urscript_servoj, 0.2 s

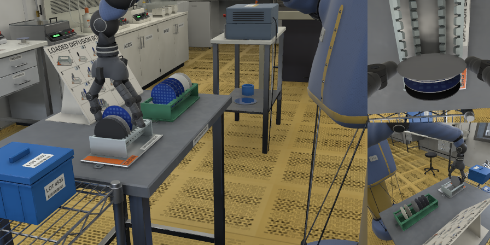R joints 115 -7 -119 72 -67 33 18, 830 215 108, 0 -1 -100, -88 48 0, 115, tips 0 -56 177, 15 60 179, -15 103 172. Torso joints 609. Base. Camera 629 1397 505, 0 -94 -34, -100 1 -4
servoj([2.0105, -0.1218, -2.0776, 1.2558, -1.1708, 0.5765, 0.3167])
rq_move(63)
set_thumb([0.000, -0.056, 0.177])
set_index([0.015, 0.060, 0.179])
set_middle([-0.015, 0.103, 0.172])
set_torso([0.609])
set_base([0.000, 0.000, 0.0000])

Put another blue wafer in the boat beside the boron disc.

servoj([1.9943, -0.1214, -2.0810, 1.2583, -1.1610, 0.5605, 0.3135])
rq_move(88)
set_thumb([0.000, -0.051, 0.177])
set_index([0.015, 0.054, 0.179])
set_base([0.000, 0.000, 0.0003])
